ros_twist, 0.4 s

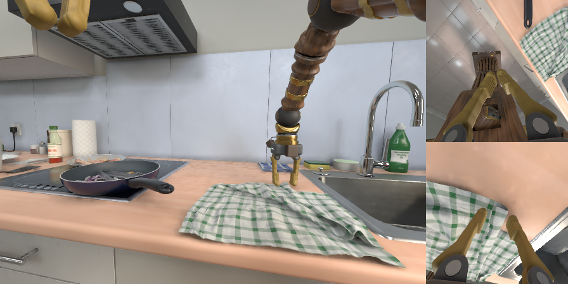R 407 -600 925, -1 0 -100, -64 -77 0, 40. L 363 -63 1193, 9 -11 -99, 21 -97 12, 3. Camera 157 -61 1098, 74 -66 -9, -67 -75 1

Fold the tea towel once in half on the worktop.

right_twist: {linear: {x: 0.000, y: 0.001, z: -0.010}, angular: {x: 0.00, y: 0.00, z: 0.00}}
right_gripper: {position: 0.040}
left_twist: {linear: {x: 0.000, y: 0.000, z: 0.000}, angular: {x: 0.00, y: 0.00, z: 0.00}}
left_gripper: {position: 0.007}
